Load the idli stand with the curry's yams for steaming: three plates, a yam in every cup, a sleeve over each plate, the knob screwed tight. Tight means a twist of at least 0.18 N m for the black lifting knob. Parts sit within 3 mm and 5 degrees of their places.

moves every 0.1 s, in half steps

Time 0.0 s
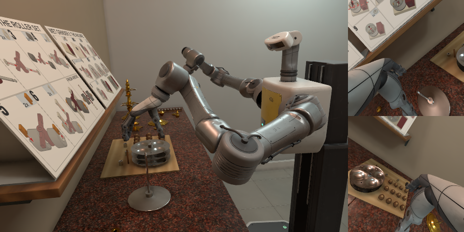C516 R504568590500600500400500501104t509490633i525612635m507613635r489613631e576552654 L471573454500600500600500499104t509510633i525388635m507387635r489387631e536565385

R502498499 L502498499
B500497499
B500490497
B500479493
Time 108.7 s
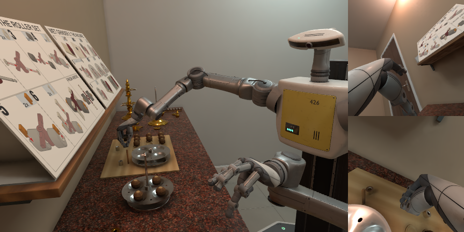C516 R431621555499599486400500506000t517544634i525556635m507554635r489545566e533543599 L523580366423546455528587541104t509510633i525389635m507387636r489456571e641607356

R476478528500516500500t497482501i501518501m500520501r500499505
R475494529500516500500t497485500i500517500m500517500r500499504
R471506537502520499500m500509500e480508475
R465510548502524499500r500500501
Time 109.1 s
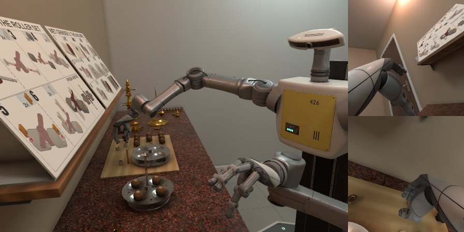C516 R425619562498599486402500518033t515526634i526575636m507576635r489543571e531544597 L522580366423546455528587541104t509510633i525389635m507387636r489456571e640607356

R458510552501526502500
R459512550501526502500
R471512537501520502500
R486510520501512502500
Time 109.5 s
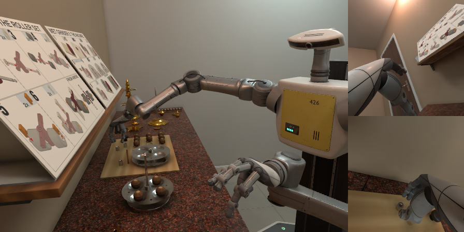C516 R416622572496599487406500534035t514526634i526576636m507576635r489543571e527548592 L522580366423546455528587541104t509510633i525389635m507387636r489456571e641607356

R497506508
hold
hold
hold
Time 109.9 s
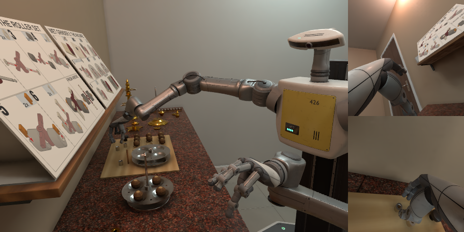C516 R415623573495599487407500536035t514526634i526576636m507576635r489543571e527549591 L523580366423546455528587541104t509510633i525389635m507387636r489456571e641607356

R503504497
R504514494t500502500i500496499m500498500
R504526494502500499500t501505500i500493499m500495500
R503534492t501505500i500494500m500495500
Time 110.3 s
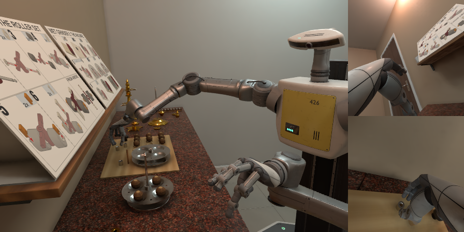C516 R416627572495599488407500536027t515529634i526571635m507573635r489543571e526550591 L523580366423546455528587541104t509510633i525389635m507387636r489456571e641607356

R502532493t501504500i500496500m500495500
R500522496t501504500i500496500m500495500
R502508499i500495500m500495500
R504500499t501503500i500495500m500495500
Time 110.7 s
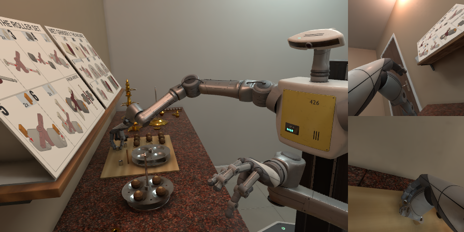C516 R415632571495599488407500536018t516533634i526566636m507567636r489543571e525553590 L522580366423546455528587541104t509510633i525389635m507387636r489456571e641607356

Rt501504500i500495500m500495500
Rt500499500i500500499m500494500
Rt500504499i499498499m500499499
Rt501509498i499496499m500498498r500500498
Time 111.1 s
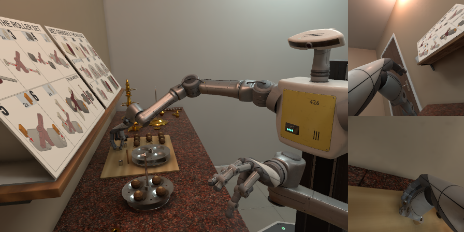C516 R415632571495599488407500536017t516532634i526565635m507564636r489543571e525553590 L522580366423546455528587541104t509510633i525389635m507387636r489456571e641607356

Rt501511497r500500497
Rt501509498i499495499r500500497
Rt501510497i499494498m500496498r500500497
Rt501509498i499493498m500495498r500500497
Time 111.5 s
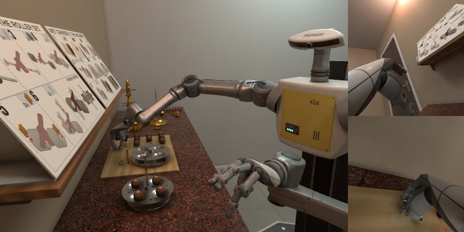C516 R415632571495599488407500536015t516534634i526565636m507565635r489543567e525553590 L522580366423546455528587541104t509510633i525389635m507387636r489456571e641607356

Rt501510497r500500497
R504486499t501510497r500500497
R503470497t501511497r500501497e500484496
R508446488500498500500t501511497r500501497
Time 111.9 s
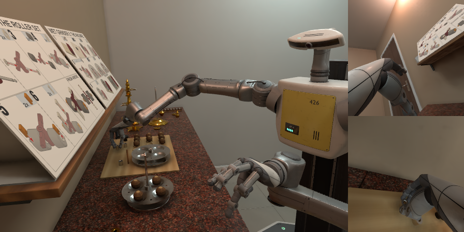C516 R415630571495599488407500536014t516534634i526565636m507564635r489544564e525552590 L522580366423546455528587541104t509510633i525389635m507387636r489456571e641607356

R516430475500496500500t501511497
R531430446500490500500t501511497r500501498
R542436418500486500500t501512497i498492498m500495498
R550440395500482500500t501513496i498492497r500501499
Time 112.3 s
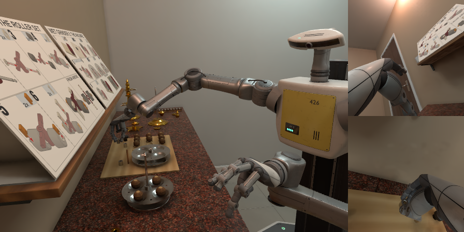C516 R420616561495599487405499530014t516534634i526565636m507564635r489545561e528544593 L523580366423546455528587541104t509510633i525389635m507387636r489456571e641607356

R555440385499480498500t501513496r499502499e506468498
R558440377499478498500t501513496e501470491
R559440379499478498500t501513496e496472484
R561442379500478500500t501513497e492476479
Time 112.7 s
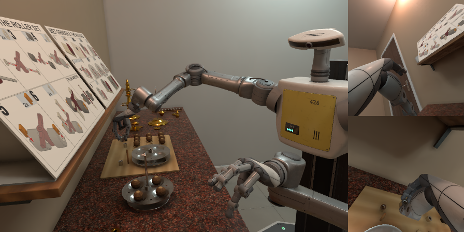C516 R433603535497599487401499515014t516534634i526565635m507564635r488547560e530538593 L522580366423546455528587541104t509510633i525389635m507387636r489456571e641607356

R560444377499478498500t501513497e491478476
R560446377499478498500t501513497e486480469
R560446377499478498500t501513496e481482460
R559448375499478498500t501513496e479482455
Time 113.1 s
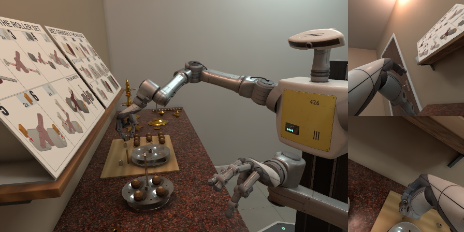C516 R445593510500599487400499499014t516534634i526565635m507564635r488547560e528533588 L522580366423546455528587541104t509510633i525389635m507387636r489456571e640607356

R560450377499478498500t501513496e476484449
R560452377500478500500t501513496e476482443
R560452377498476501500t501513496e476480436
R560456377498478501500t501513496e476480430
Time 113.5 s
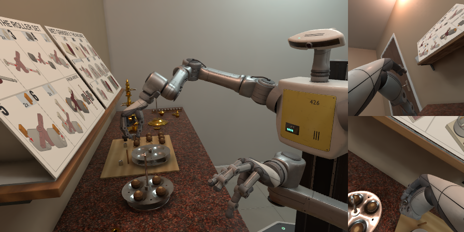C516 R457583484502599487401499483014t516534634i526565635m507564635r488547560e523529577 L522580366423546455528587541104t509510633i525389635m507387636r489456571e640607356

R561458379499478498500t501513496
R556462387499480498500t501513496
R550468400500482500500t501513496
R539490423500486500500t501513496
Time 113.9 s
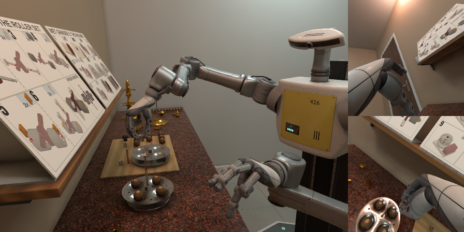C516 R467577462504599488404500470014t516534634i526565635m507564635r488547560e519526563 L523580365423546455528587541104t509510633i525389635m507387636r489456571e640607356

R528510444498490501500t501513496e490500457
R515524473498494501500t501513496e493508475
R509526490t501513496
R504518500t501513496
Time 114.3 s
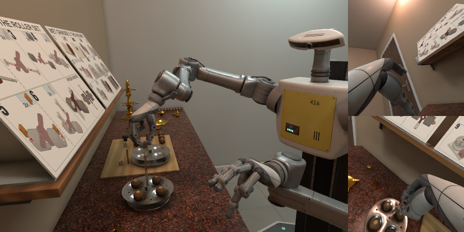C516 R470582456504599487406500467014t516534634i526565635m507564635r488547560e518527558 L523580365423546455528587541104t509510633i525389635m507387636r489456571e640607356

Rt501513496
Rt501513496
Rt501513496
Rt500513496
Rt500513496
R501498502t500513496
R499498503t500513496
Rt500513496
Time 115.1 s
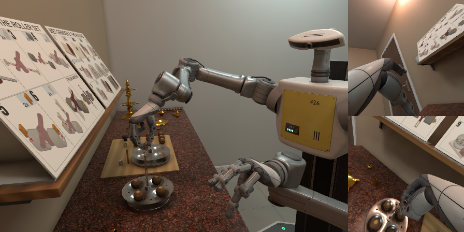C516 R470582456504599487406499467014t516534634i526565635m507564635r488547560e518528558 L523580365423546455528587541104t509510633i525389635m507387636r489456571e640607356

Rt500513496
Rt500513496
Rt500513496
R503502501t500513496
R503512503t500513496
R501520504t500513496
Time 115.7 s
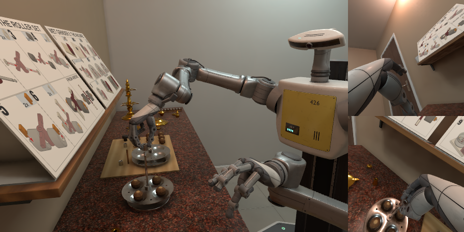C516 R470584457504599487406499467014t516534634i526565635m507564635r488547560e517528559 L523580365423546455528587541104t509510633i525389635m507387636r489456571e640607356

R501522502498500501500t500513496
R501526502496500500500t500513496
R501534502493500498500t500513496
R501550504490500495500t500513496
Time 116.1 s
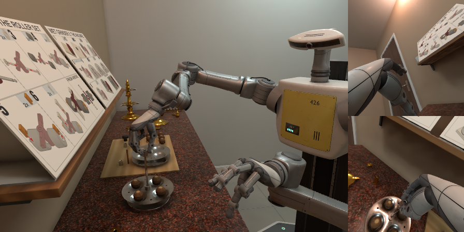C516 R470590456505599484406499467014t516534634i526565635m507564635r488547560e517532560 L523580365423546455528587541104t509510633i525389635m507387636r489456571e640607356

R502568506485500493500t500513496
R500582506482500492500t500513496e492554518
R500588504485500493500t500513496e492558512
R501584504490500497500t500512496e492552501
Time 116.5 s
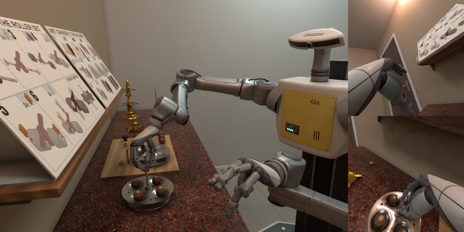C516 R469607457510596474406500467014t516535634i526565636m507565635r488547560e515542564 L523580366423546455528587541104t509510633i525389635m507387636r489456571e641607356

R503578503t500512496e492552497
R503562501t500512496e493542494
R503542501t500512497
R503522501t500512497
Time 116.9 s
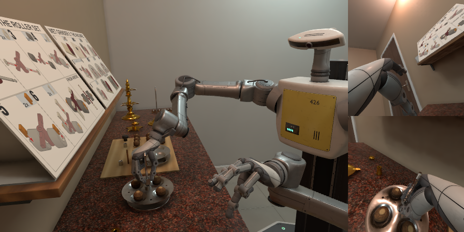C516 R470618457510596473406500467014t516535634i526565636m507565635r488547560e514550564 L523580365423546455528587541104t509510633i525389635m507387636r489456571e641607356

R503508501t500512497
R503502501t500506498i499496499m500497499
Rt500500499i500499500m500499500
Rt500499500i500501500m500501500
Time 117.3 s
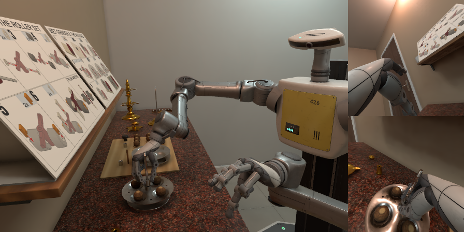C516 R470619457509596473406500467016t516534634i526566636m507565635r488547560e514551564 L523580366423546455528587541104t509510633i525389635m507387636r489456571e641607356

Rt500499500
Rt500499500i500501500m500501500
Rt500499500m500501500
Rt499496500i499505500m500506500
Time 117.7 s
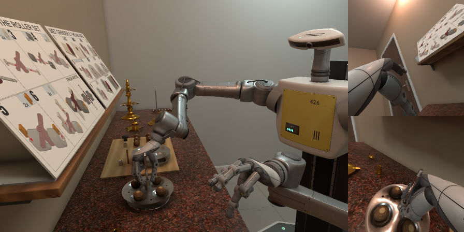C516 R470619457509596473406500467019t516532634i526568636m507567635r488547560e514551564 L523580366423546455528587541104t509510633i525389635m507387636r489456571e641607356

Rt499493500i499510499m500511500r500498505
Ri499508499m500509500r501497507
Rt499497500i500504500m500504500r501497507
Ri501500500r500499506
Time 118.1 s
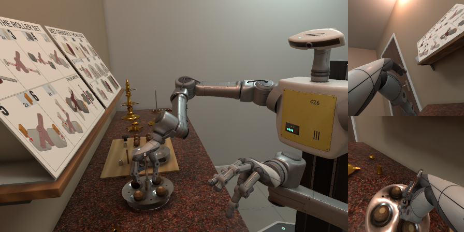C516 R470619457509596473406500467034t515526634i525576635m507576635r489544567e514551564 L523580366423546455528587541104t509510633i525389635m507387636r489456571e641607356

Rm500499500
Ri500499500r500500503
hold
hold
R501488502
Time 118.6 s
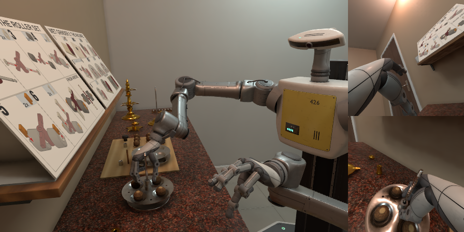C516 R470619457509596473406500467033t515526634i526575635m507575635r489544571e514551564 L523580366423546455528587541104t509510633i525389635m507387636r489456571e641607356

R501476504t500498500i500502500m500502500
R502460512500502500500t500497500i500503500m500503500
R503454525500506500500
R501460553502516499500
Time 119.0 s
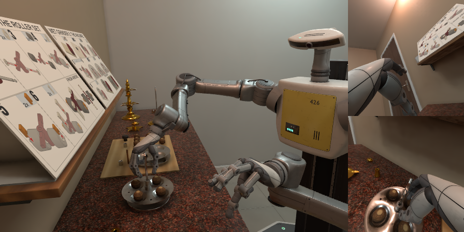C516 R470613459509596472405500469038t514524634i526578635m507578635r489544571e515547566 L523580365423546455528587541104t509510633i525389635m507387636r489456571e641607356

R498472580504524499500
R498478608506530498500e528472562
R499478622506534500500e535468570
R500480630506536500500
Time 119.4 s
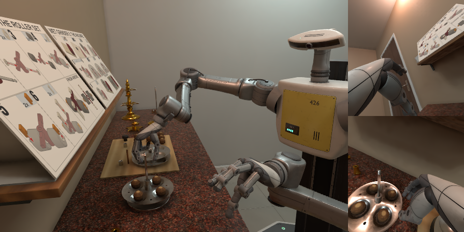C516 R469607482503597474400501492039t514523634i526578636m507578635r489544571e521542579 L523580366423546455528587541104t509510633i525389635m507387636r489456571e640607356

R499482633506538500500
R498488636508538499500
R497492634508538499500
R497496634508538499500
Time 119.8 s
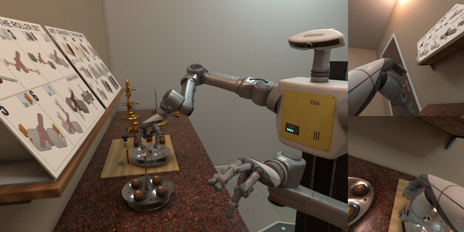C516 R468605510497598478402501518039t514523634i526578636m507578635r489544571e531538595 L523580366423546455528587541104t509510633i525389635m507387636r489456571e640607356

R497500632507538497500e545484551
R498502625506536498500e542484544
R499506611506534500500
R500522584506526500500
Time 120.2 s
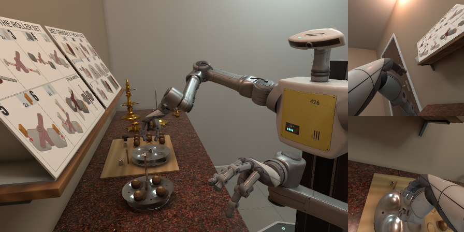C516 R467606534493598483409501542039t514523634i526578636m507578635r489544571e541535605 L523580366423546455528587541104t509510633i525389635m507387636r489456571e641607356

R500536556504516500500
R501538530502508499500
R502528512
R503514501
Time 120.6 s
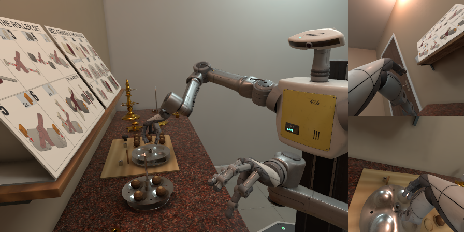C516 R467613540492598484411501546039t514523634i526578636m507578635r489544571e542537607 L522580366423546455528587541104t509510633i525389635m507387636r489456571e641607356

hold
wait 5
R503496497
hold
hold
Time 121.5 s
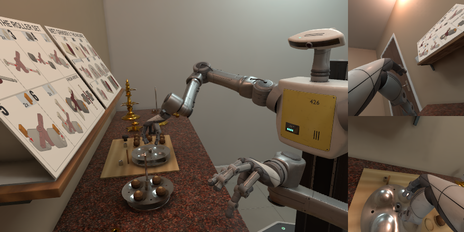C516 R467614539492598484411501546039t514523634i526578636m507578635r489544571e542537607 L522580366423546455528587541104t509510633i525389635m507387636r489456571e640607356

hold
R501504497
R502514493t500502500i500498500m500498500
R500528489501502502500t501505500i500495500m500495500
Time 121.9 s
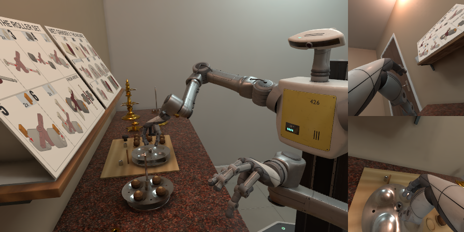C516 R467616539492598484411501547037t514524634i526577635m507577635r489544571e541538607 L523580366423546455528587541104t509510633i525389635m507387636r489456571e640607356

R500536489i500495500
R499532492t501504500i500495500m500495500
R500522496t500503500i500495500m500495500
R501510497t500503500i500495500m500495500
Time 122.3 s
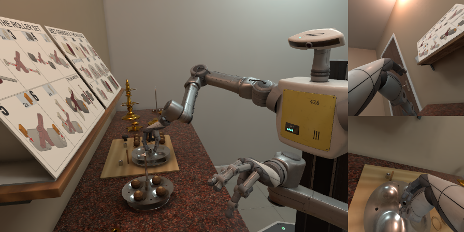C516 R466622537492598485412500547025t515529634i526570636m507571635r489544571e538541605 L522580366423546455528587541104t509510633i525389635m507387636r489456571e640607356

Rt500503500i500494500m500495500
Rt500503500i500494500m500495500
Rt501503501i500499500m500499500
Rt500507498i499497498m500497498r500500499
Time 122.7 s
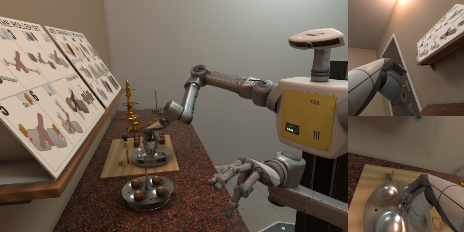C516 R466622537492598485412500547021t515530635i526568636m507568636r489544571e538541604 L523580366423546455528587541104t509510633i525389635m507387636r489456571e640607356

Rt501515495i499493497m499494497r500500497
Rt502518494i498490497m499492497
Rt501513496i499492498m499494498r500500497
Rt501513497m500494498r500500497
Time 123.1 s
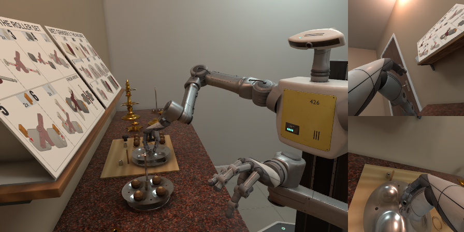C516 R466622537492598485412500547018t516532634i526567635m506566635r489544568e538541604 L522580366423546455528587541104t509510633i525389635m507387636r489456571e641607356

Rt501513497i499491498r500500497
R504494499t501513497r500500497
R504484499t501514496i498492498r500501497
R502470499t501514496r500501497
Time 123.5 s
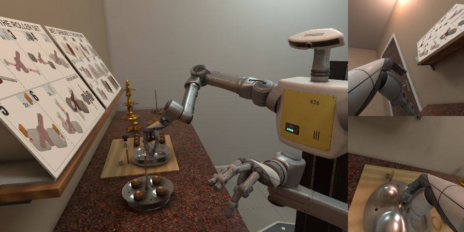C516 R466621537492598485412500547019t515532634i526567636m507566635r489544564e538541605 L522580366423546455528587541104t509510633i525389635m507387636r489456571e640607356

R501442497500498500500t501514496m500495498r500501497
R502416493t501515496i499491497
R503388480500494500500t501517494m500493497r500501498e509464496
R505376462500488500500t501519494i498489496e502464489
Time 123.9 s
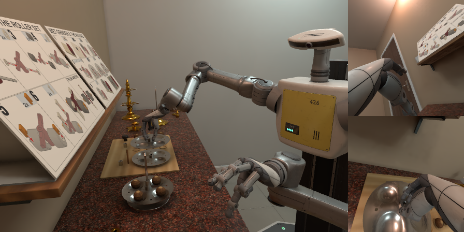C516 R466603534492598484410500544018t516532634i526567636m507566635r489545561e541536606 L522580366423546455528587541104t509510633i525389635m507387636r489456571e640607356

R504382438500480500500t501520493m499492496r500502499e489470476
R506400425502476499500t501520494e480474469
R506428425502476499500t501520494
R505452434500480500500t501520494m500492497
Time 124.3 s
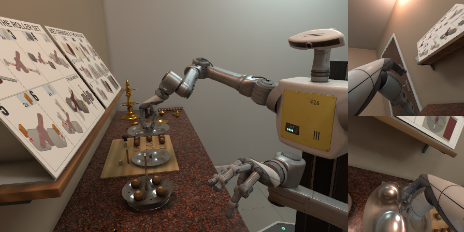C516 R467585520495599484404500530018t516532634i525567636m506566635r489547560e538530601 L522580366423546455528587541104t509510633i525389635m507387636r489456571e640607356

R504470447498484501500t501520493
R504478454498484501500t501520493
R504478437501480502500t501520494
R506472414501474502500t501519494i498488496
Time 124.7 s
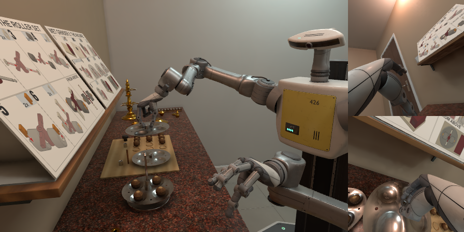C516 R467582511497599483402500519018t516533634i526567636m506566635r489547560e534529595 L523580366423546455528587541104t509510633i525389635m507387636r489456571e640607356

R507468388500466500500t500519494
R507468371498460501500t500519494e456490423
R507470360498456501500t500519494
R509474360498456501500t500520494
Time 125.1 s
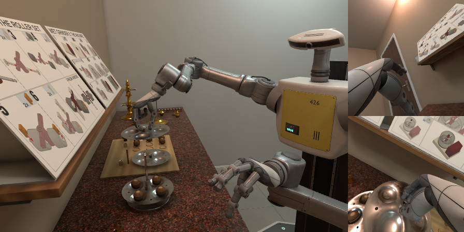C516 R468575482502599483401500488018t516532634i525567636m506566635r489547560e526528581 L522580366423546455528587541104t509510633i525389635m507387636r489456571e640607356

R510478368498458501500t500520494
R508486381498462501500t500520494
R506504408498470501500t500520494e476508430
R504522437498478501500t500520493e482514451
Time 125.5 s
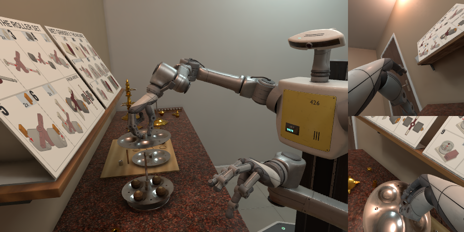C516 R469575459507599484407501465018t516532634i525567636m506566635r489547560e519528564 L523580365423546455528587542104t509510633i525389635m507387636r489456571e640607356

R502530467t500520493e487516473
R502528489498496501500t500520493
R502518499t500519494
Rt500519494
